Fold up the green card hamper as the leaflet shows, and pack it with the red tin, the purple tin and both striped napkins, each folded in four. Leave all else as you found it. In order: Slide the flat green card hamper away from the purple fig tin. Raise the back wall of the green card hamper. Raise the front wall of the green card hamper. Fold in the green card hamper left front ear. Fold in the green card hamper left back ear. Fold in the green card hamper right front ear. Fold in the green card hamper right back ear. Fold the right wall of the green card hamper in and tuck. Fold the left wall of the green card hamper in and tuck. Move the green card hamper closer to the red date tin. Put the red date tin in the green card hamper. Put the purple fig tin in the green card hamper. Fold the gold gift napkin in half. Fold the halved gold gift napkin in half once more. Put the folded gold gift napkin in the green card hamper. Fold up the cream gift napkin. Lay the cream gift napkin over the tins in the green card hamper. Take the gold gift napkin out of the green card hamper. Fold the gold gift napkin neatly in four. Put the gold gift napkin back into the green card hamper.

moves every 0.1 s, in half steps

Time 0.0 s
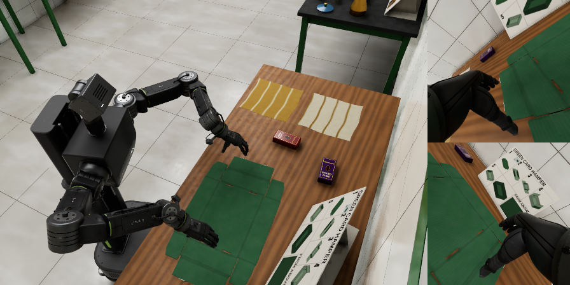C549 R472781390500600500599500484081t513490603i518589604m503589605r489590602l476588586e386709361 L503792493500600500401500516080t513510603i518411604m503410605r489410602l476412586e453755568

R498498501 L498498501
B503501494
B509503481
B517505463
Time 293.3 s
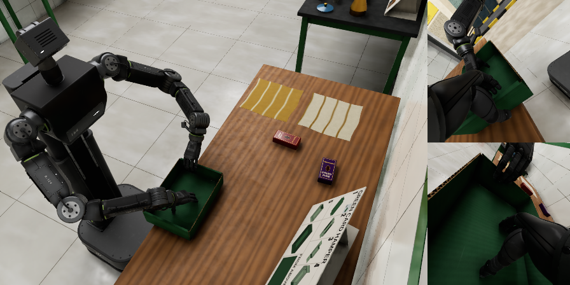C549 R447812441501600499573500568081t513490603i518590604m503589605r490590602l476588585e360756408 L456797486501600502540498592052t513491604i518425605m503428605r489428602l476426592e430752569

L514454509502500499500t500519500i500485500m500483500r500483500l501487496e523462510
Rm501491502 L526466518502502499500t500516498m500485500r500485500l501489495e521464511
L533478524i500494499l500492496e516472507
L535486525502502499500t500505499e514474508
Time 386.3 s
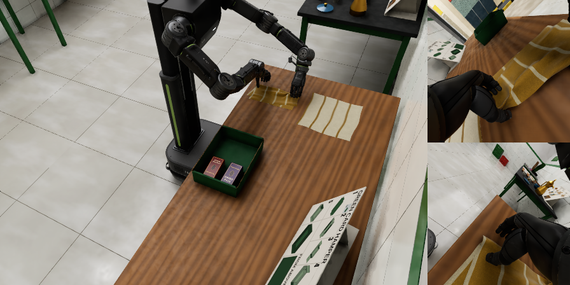C549 R542809629500600500549500587044t512511605i517568605m503568605r489568602l477569592e492745549 L585809606500600500543500590043t512489605i518432605m503433605r489433603l477430592e552750682

R498478501e504472500 L497478499e502476495
R498460501e504456500 L498460501e502458495
R498444501e502446499 L498444501e500448496
R498430501e503438497 L498430501e502440499
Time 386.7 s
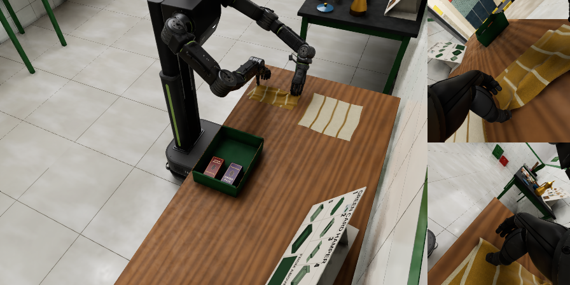C549 R542804629500600500549500587044t512511605i517568605m503568605r489568602l477569592e492740549 L585804606500600500543500590043t512489605i518432605m503433605r489433603l477430592e552744683

R497430499e501438497 L498430501e502440499
R497436499e502440499 L498436501e501440497
R497440499e502440499 L498438501e500440496
R497442499e501442502 L496442500e500442494
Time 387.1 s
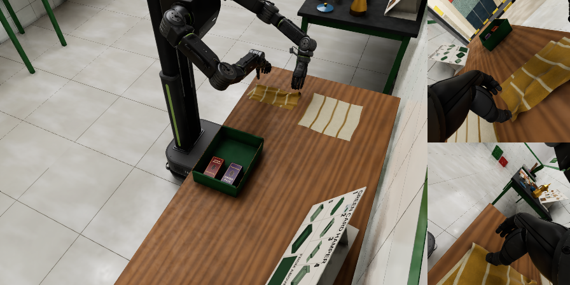C549 R542794629500600500549500587044t512511605i517568605m503568605r489568602l477569592e492730549 L585794606500600500543500590043t512489605i518432605m503433605r489433603l477430592e553735683

R498440501e501440502 L496440500e500440494
R498440501e501440502 L496440500e500440494
R498440501e503440501 L498438501e500440494
R496442500e501442502 L498442501e500442494
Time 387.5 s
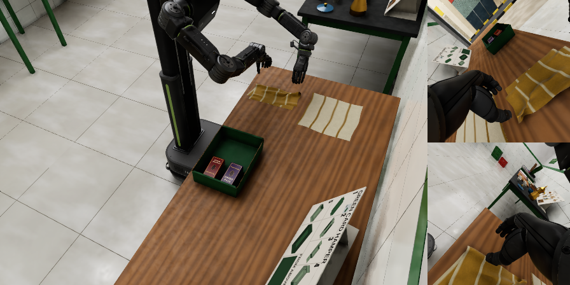C549 R542784629500600500549500587044t512511605i517568605m503568605r489568602l477569592e493721549 L585784606500600500543500590043t512489605i518432605m503433605r489433603l477430592e553726683

R497452499e501446502 L498450501e498444490
R497466499e500458504 L496466500e498456490
Le499474492
hold
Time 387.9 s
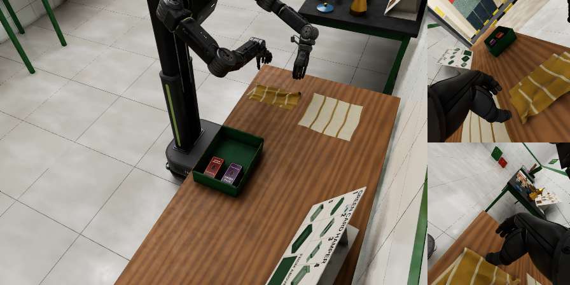C549 R542778629500600500549500587044t512511605i517568605m503568605r489568602l477569592e492714549 L585778606500600500543500590043t512489605i518432605m503433605r489433603l477430592e552718682

L498496501
hold
hold
hold
R496498501 L494510500500496500500
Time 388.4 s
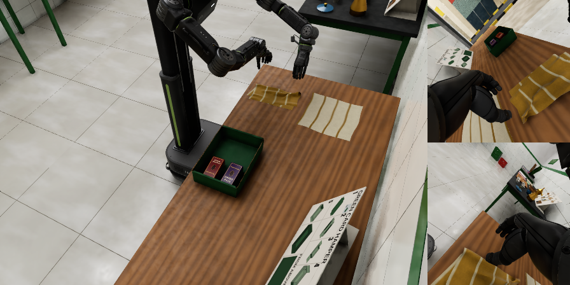C549 R542778629500600500549500587044t512511605i517568605m503568605r489568602l477569592e492713549 L585778606500600500543500590043t512489605i518432605m503433605r489433603l477430592e552718682

L490524497500492500500
L487544494500488500500
L484560493500484500500
L482572492500480500500
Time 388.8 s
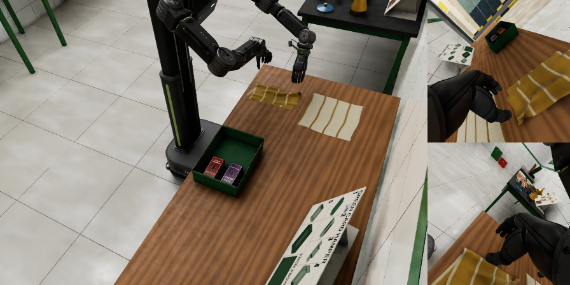C549 R542778629500600500549500587044t512511605i517568605m503568605r489568602l477569592e492714549 L584786605500600500536500593043t512489605i518432605m503433605r489433603l477430592e550720682

L479580491500478500500
L479584491502478499500
L481584490502480499500
L484578493501484497500
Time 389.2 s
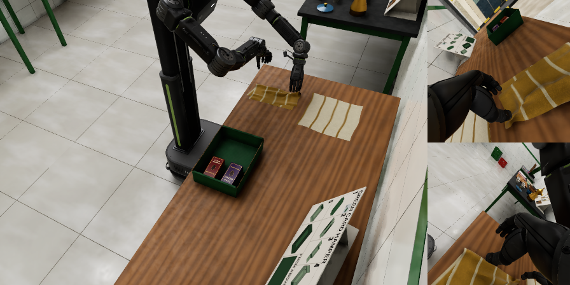C549 R542778629500600500549500587044t512511605i517568605m503568605r489568602l477569592e492714549 L581799604499600500525500597043t512489605i518432605m503433605r489433603l477430592e546726678

L488572496499488498500
L490562497499492498500
L493552498
L496540500
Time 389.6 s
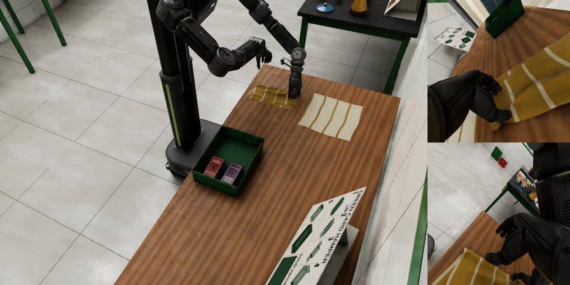C549 R542778629500600500549500587044t512511605i517568605m503568605r489568602l477569592e492714549 L580809603499600500521500598043t512489605i518432605m503433605r489432603l477430592e542728671

L496532501
hold
L496508501
hold
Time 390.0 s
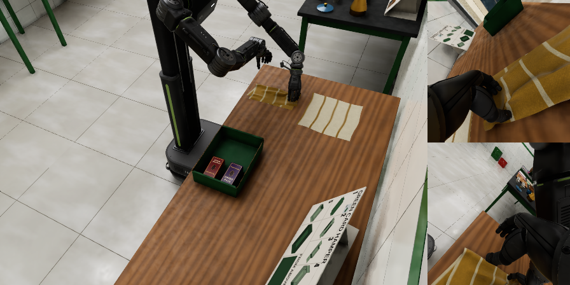C549 R542778629500600500549500587044t512511605i517568605m503568605r489568602l477569592e492714549 L580813603500600500521500598043t512489605i518432605m503433605r489432603l477430592e540728665

hold
hold
L497498497t500502500i500498500m500497500r500497500l500498500
L495498491t500509499i500492500m500490500r500492500l500495500
L492498486t500517499i500487500m500483499r500487500l500491498
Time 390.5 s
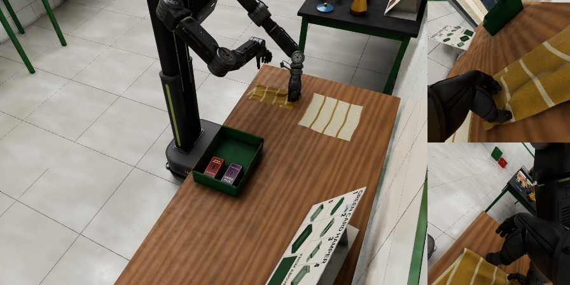C549 R542778629500600500549500587044t512511605i517568605m503568605r489568602l477569592e492714549 L580813603500600500521500598048t513491605i518430605m503430605r489429603l477428592e540728664

L492498484t500518499i500488500m500481499r500488500l500492497
L492498486t500508500m501485499l500493497
L493498488m501491499
Lt500497500
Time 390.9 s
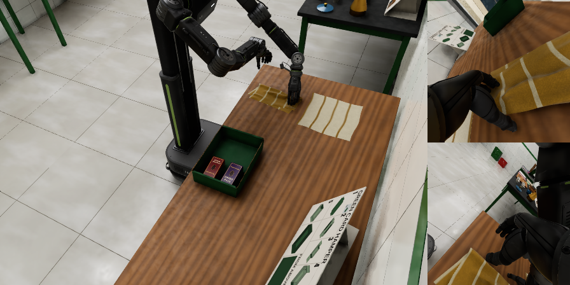C549 R542778629500600500549500587044t512511605i517568605m503568605r489568602l477569592e492714549 L579813600500600500521500598079t512506604i518418605m504411604r489418603l477420590e540727660

Lt500498500m500501500
Lm499506501
Lm499507501
Lm500506501
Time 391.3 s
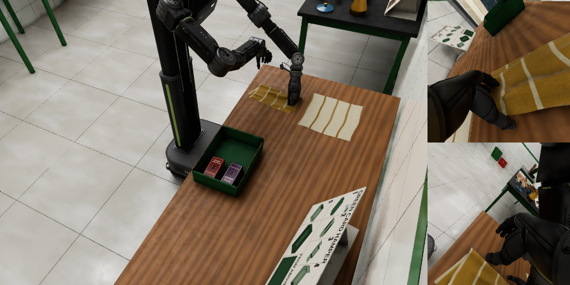C549 R542778629500600500549500587044t512511605i517568605m503568605r489568602l477569592e492714549 L579813600500600500521500598076t513504604i518418605m503413604r489417603l477418589e539726659

Li500499500m500505501
Lm500505501
hold
Li500501500
Lm500503501
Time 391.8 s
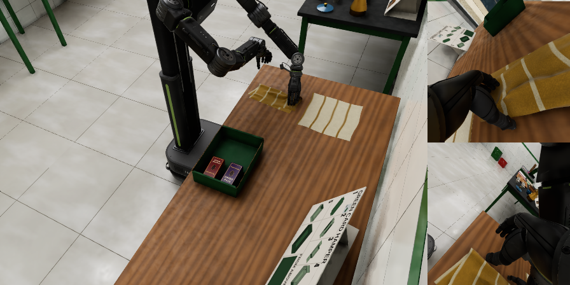C549 R542778629500600500549500587044t512511605i517568605m503568605r489568602l477569592e492714549 L579813599500600500521500598074t513504604i518418605m503417605r489417603l477418589e539726659

L497494503
L499486503
L497478503
L496474501
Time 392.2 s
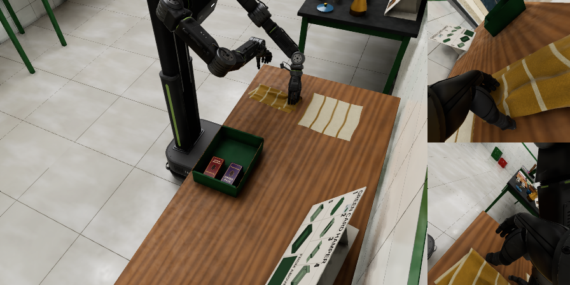C549 R542778629500600500549500587044t512511605i517568605m503568605r489568602l477569592e492714549 L580811599500600500521500598072t513504604i518418605m503420606r489417603l477418589e540727662

L494476502m500498499
L494484502
hold
hold
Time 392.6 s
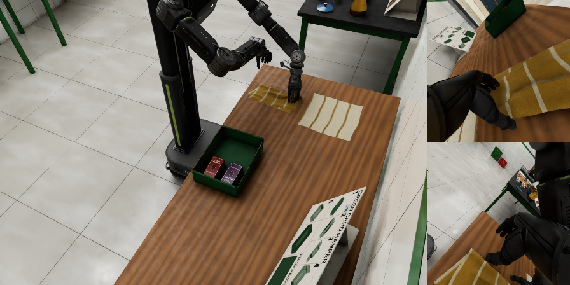C549 R542778629500600500549500587044t512511605i517568605m503568605r489568602l477569592e492714549 L579809600500600500521500598073t513504604i518418605m503418605r489417603l477418589e541728667

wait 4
L496496501
hold
L496496501
hold
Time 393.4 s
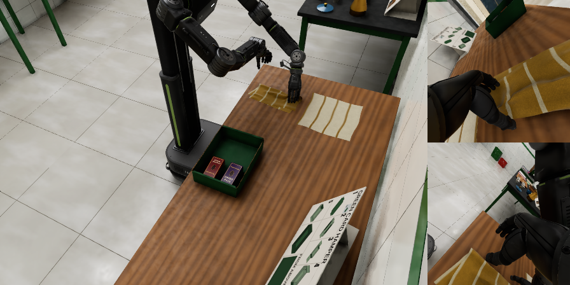C549 R542778629500600500549500587044t512511605i517568605m503568605r489568602l477569592e492714549 L579809600500600500521500598073t513504604i518418605m503418605r489417603l477418589e541728667

hold
L493494498494504490500t500497500i500502500m500502500l500502501
L490494495488506479500t500492500i500508500m500508500r500506500l500507503
L490500495488506479500t500487500i500512500m500512500r500510499l500511502
L490508497492504484500t500487500i500512500m500512500r500510499l500512502
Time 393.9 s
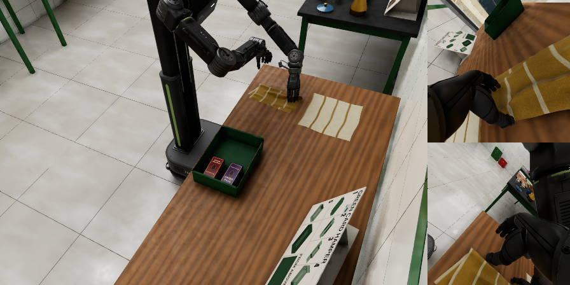C549 R542778629500600500549500587044t512511605i517568605m503568605r489568602l477569592e492714549 L579808599507600496523502597058t513496604i518426605m503425605r489423602l477425592e540730672

L493516498t500498500i500501500m500501500r500508500l500504500
L496518500t500493500i500503500m500501500r500508500l500503500
L497518499t500496500i500504500m500505500r500504500
L498514501t500497500i500502500m500502500r500503500
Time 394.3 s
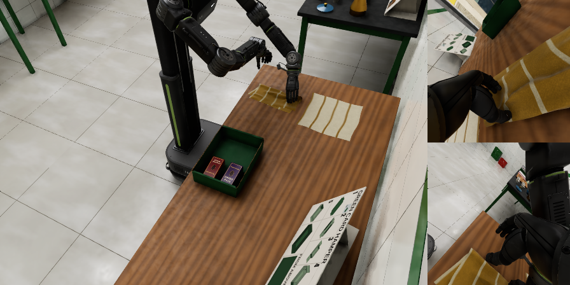C549 R542778629500600500549500587044t512511605i517568605m503568605r489568602l477569592e492714549 L578811598511599494524503597044t513488604i518432605m503430605r489433602l477432592e539731671

L496510501t500493500i500505500m500503500
L496504501t500501500i500501500m499500500
Lt500496500i500503500m500502500r500505500l500504500
Lt501491499i500505500m500504500r500506500l500505500
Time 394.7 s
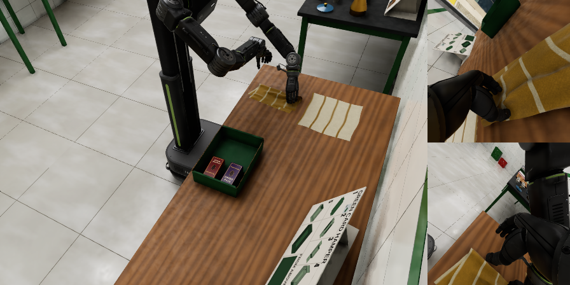C549 R542778629500600500549500587044t512511605i517568605m503568605r489568602l477569592e492714549 L578813598511599494524503597039t512486604i518435605m503433605r489435602l477434592e538731669

Lt501492499
Lr500504500l500504500
Lt500499500m500502500r500503500l500504500
L497498497t500505501i500497500m500498500r500498501l499498501
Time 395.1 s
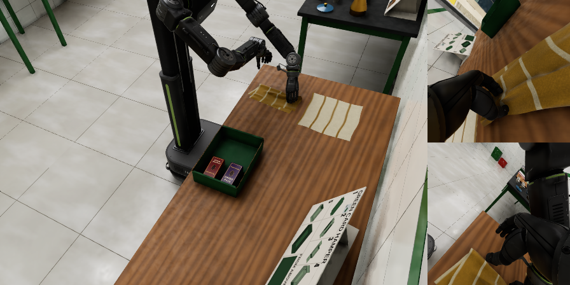C549 R542778629500600500549500587044t512511605i517568605m503568605r489568602l477569592e492714549 L578813598511599494524503597028t513479604i518439605m503437605r489441602l477440592e538731669

L495498491t500515502i500488501m500490501r500487501l499488500
L493500488t500522501i500482500m500484500r500479500l499480497
L492500486502500499500t500521500i500484500m500486500l501485497
L492502486t501517498r500490499
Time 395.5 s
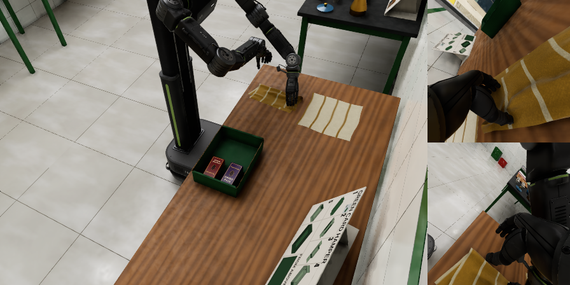C549 R542778629500600500549500587044t512511605i517568605m503568605r489568602l477569592e492714549 L578813596511599494524503597065t511499605i518421606m503421606r489421603l477420590e538731667

L493502488t502512498l500498499
Ll500499499
Li500500499
Lt501500500i500498499r500501500l499498499
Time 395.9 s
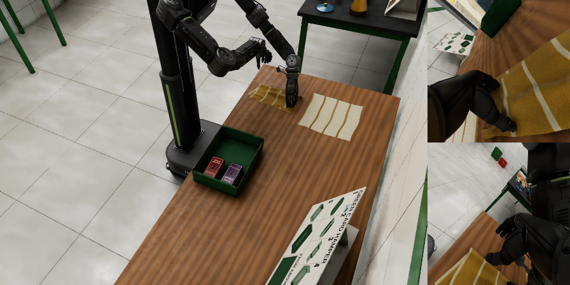C549 R542778629500600500549500587044t512511605i517568605m503568605r489568602l477569592e492714549 L578813595511599495524502597074t512507604i518420605m503420606r489419602l478422590e538730665

Lt500491502i500501500m500501500r500505500l499501501
Lt501485502i500504501m500503500
hold
Lt501488501
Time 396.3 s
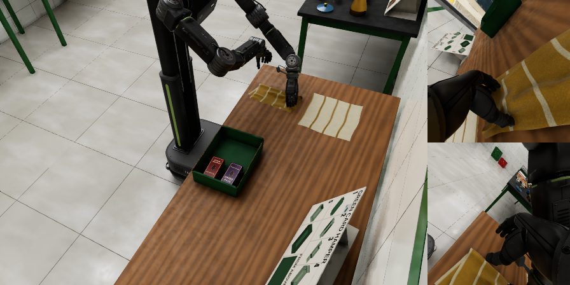C549 R542778629500600500549500587044t512511605i517568605m503568605r489568602l477569592e492713549 L578813595511599495524502597063t512498605i518422606m503422605r489424602l477423591e538730665

Lt501494500m500501500r500502500l500501500
Lt501497500l500502501
Li500500499r500502500
Lt501498500m500501500r500502500
L497492499t501494500i500502500m500502500l500502500
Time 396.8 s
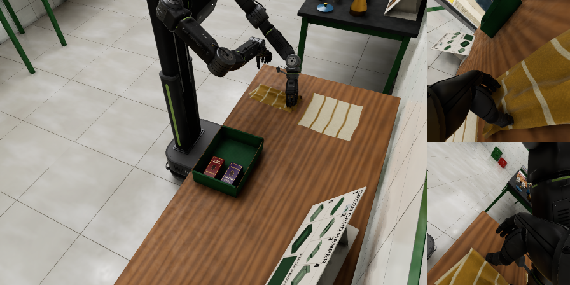C549 R542778629500600500549500587044t512511605i517568605m503568605r489568602l477569592e492714549 L578813595511599495524502597062t512497605i518423605m503423606r489427602l477425592e538730665

L498480501t501491500i500504500m500504499r500502500
L500460504498498501500t501493500r500502500l500502500e521494543
L504442511499494503500i500503500m500503500r500504500l500503500e529490564
R497500499500504500500 L512430525500486504500t500508500i500497500m500497501r500495500l500497499
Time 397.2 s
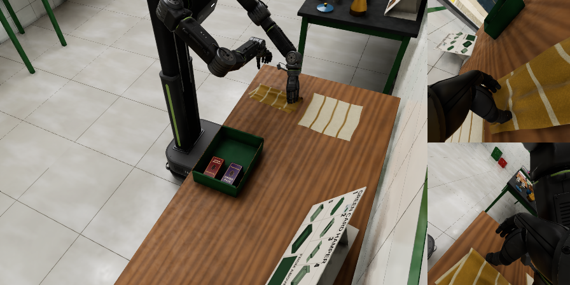C549 R542778629500600500549500587044t512511605i517568605m503568605r489568602l477569592e492713549 L578807595511599495522502597050t513490605i518427605m503427605r489429602l477428592e540730670

R500502494500510500500 L523428543498478507500
R501504487500520500500 L532428556497470508500m500497500
R503508480500528500500 L539430562497466510500
R504510473500536500500 L541436563497462508500
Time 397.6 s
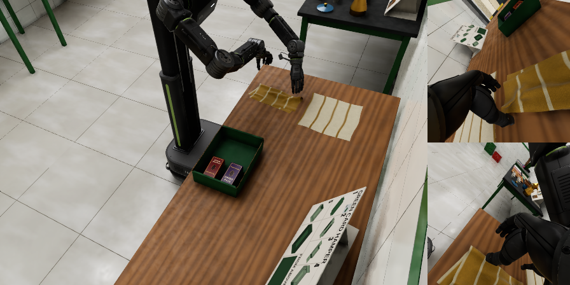C549 R543779627500600500558500582044t512511605i517568605m503568605r489568602l477569592e490715548 L584796604508600496506504600062t512498605i518423605m503423605r489423602l477424591e545727685

R507512469499542498500 L543444561497460508500
R507514467499546498500 L542456554494458507500
R506514466499546498500 L539468547493456505500
R506514466500548500500 L537476541494456502500
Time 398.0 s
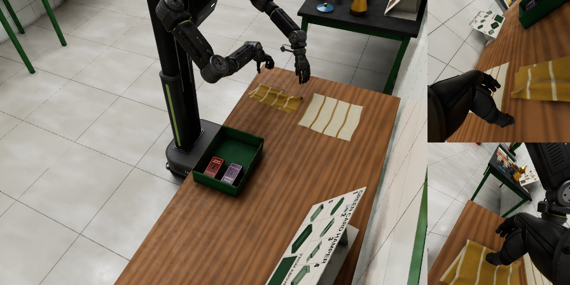C549 R544781622500600500576500565044t512511605i517568605m503568605r489568602l477569592e484721547 L591789612506600494483507598062t512498605i518423605m503423605r489423602l477424591e546725696

R506514466500548500500 L536482538496456500500
R509514467500548500500 L535484536496456500500
R509514469499546498500 L535486536496456500500
R513516472499546498500 L534486534494456500500
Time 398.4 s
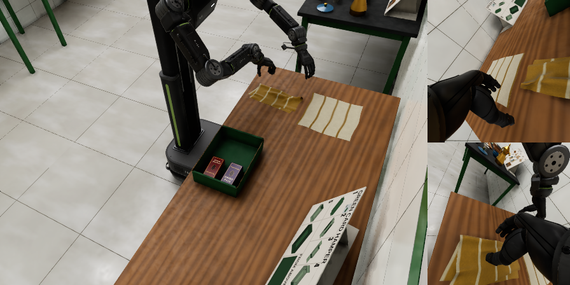C549 R546784617500600500590500543044t512511605i517568605m503568605r489568602l477569592e479726548 L597787618507600493460509591062t512498605i518423605m503423605r489423602l477424591e545725701

R514518475499546498500e484528521 L535484536493456498500
R517520478499548498500e489526526 L535486536495456498500
R518522480499548498500 L535486536496456500500
R521522481499548498500 L532486533496458500500
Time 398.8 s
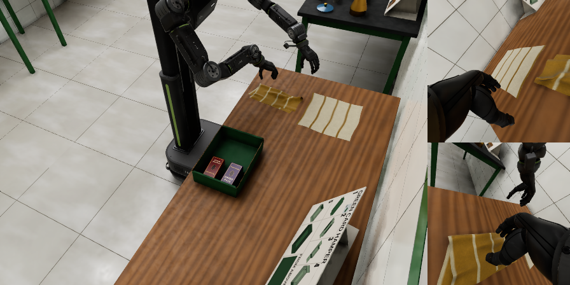C549 R549787613500600500598500518044t512511605i517568605m503568605r489568602l477569592e476730552 L603785624509599492439512578062t512498605i518423605m503423605r489423602l477424591e542727704

R519524482500548500500 L529486530496462500500
R519522482500546500500 L525488527497466499500
R520522479500546500500 L522490524497470499500
R519522482499546498500 L518492519497476499500
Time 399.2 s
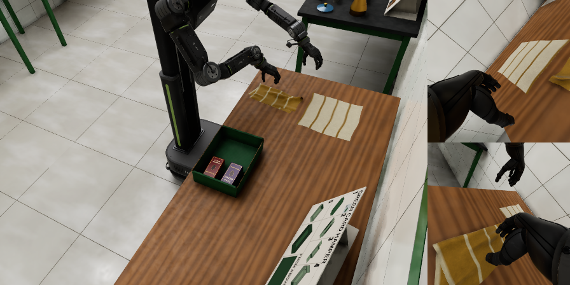C549 R553791610500600501600500493044t512511605i517568605m503568605r489568602l477569592e476735558 L607783628510599492426513565062t512498605i518423605m503423605r489423602l477424591e540728705

R521522481499548498500 L514492514497480499500
R519524482497548499500 L508494510
R521522481497548499500e515512544
R519522482498544501500
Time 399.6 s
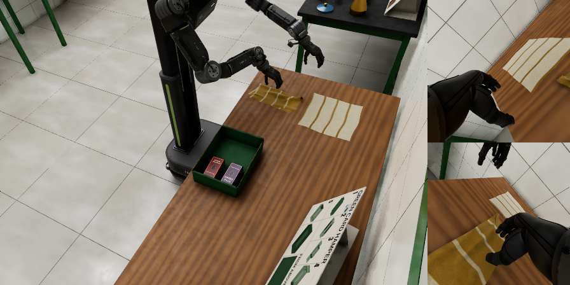C549 R556795607500600500594500467044t512511605i517568605m503568605r489568602l477569592e476738565 L609782629511599491421514560062t512498605i518423605m503423605r489423602l477424591e539729705

R518520485500542500500
R516518485500538500500 L498498501
R512516487499532498500
R511512489499528498500
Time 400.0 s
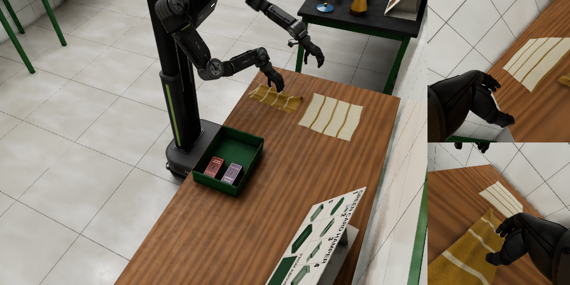C549 R559798605500600500586500448044t512511605i517568605m503568605r489568602l477569592e479739571 L609782630511599492421514560062t512498605i518423605m503423605r489423602l477424591e539730705

R507508491499522498500
R504506494500516500500
hold
hold
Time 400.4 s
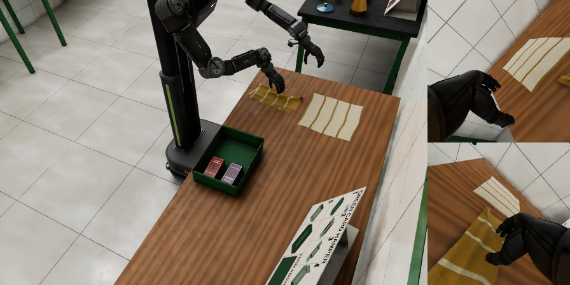C549 R560799604500600500581500441044t512511605i517568605m503568605r489568602l477569592e480739574 L609782630511599492421514560062t512498605i518423605m503423605r489423602l477424591e539730705

hold
L497498499
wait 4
L497500497
hold
hold
hold
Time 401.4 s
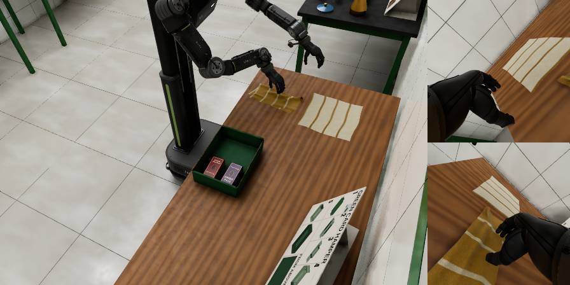C549 R560799604500600500581500441044t512511605i517568605m503568605r489568602l477569592e480739574 L609783629511599492421514560062t512498605i518423605m503423605r489423602l477424591e539730705

R497508499499498498500
R497520499
R496532500500496500500
R496540501500494500500
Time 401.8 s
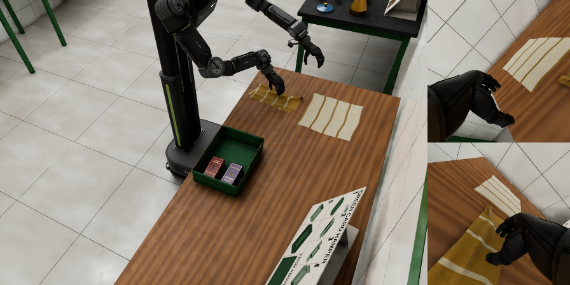C549 R560802604500600500582500442044t512511605i517568605m503568605r489568602l477569592e480739575 L609783629511599492421514560062t512498605i518423605m503423605r489423602l477424591e539730705

R496544500
R496544500500496500500
R496538500500496500500
R496532500
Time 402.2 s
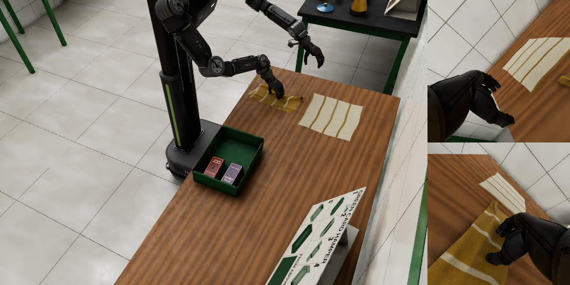C549 R560809604500600500583500444044t512511605i517568605m503568605r489568602l477569592e480740577 L609783629511599492421514560062t512498605i518423605m503423605r489423602l477424591e539730705

R496526500
R497520499
R497512499
R497506499
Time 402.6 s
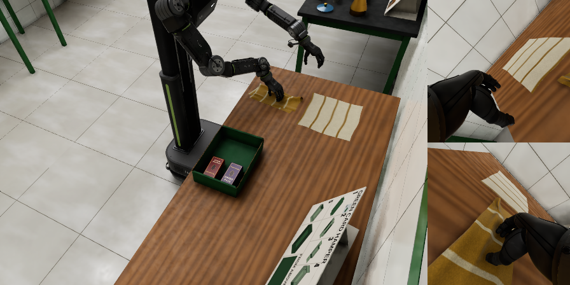C549 R560813604500600500583500445044t512511605i517568605m503568605r489568602l477569592e480740579 L609783629511599492421514560062t512498605i518423605m503423605r489423602l477424591e539730705

hold
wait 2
Rt500506500i500495500m500495500r500495500l500495500
hold
Ri500495500m500495500r500495500l500495500
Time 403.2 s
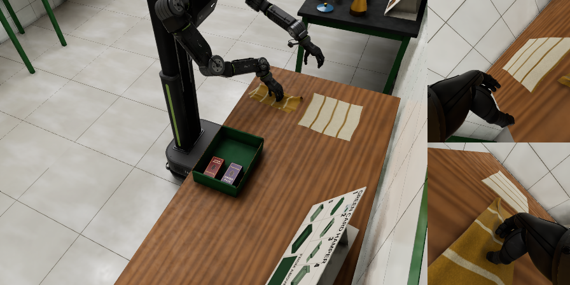C549 R560813604500600500583500445037t512515605i517564605m503564605r489564602l477565592e480740579 L609783629511599492421514560062t512498605i518423605m503423605r489423602l477424591e539730705

Rt500505500i500495500m500495500r500495500l500495500
Rt500505500i500495500m500495500l500495500
Ri500495500m500495500r500496500l500495500
Rt500505500i500495500m500495500r500496500l500495500
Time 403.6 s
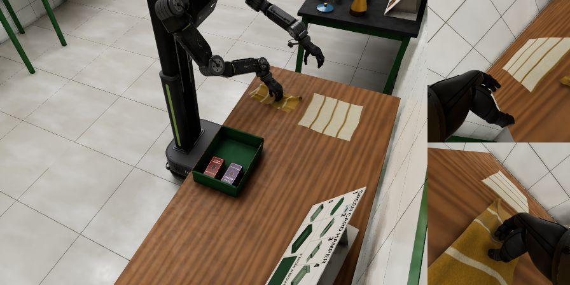C549 R560813604500600500583500445026t512519605i517558605m503558605r489559602l477559592e480740579 L609783629511599492421514560062t512498605i518423605m503423605r489423602l477424591e539730705

Rt500505500i500495500m500495500r500496500l500495500
Rt500505500i500495500m500494500r500496500l500495500
Rt500505500i500495500m500494500r500496500l500495500
Rt500506500i500495500m500494500r500496500l500495500
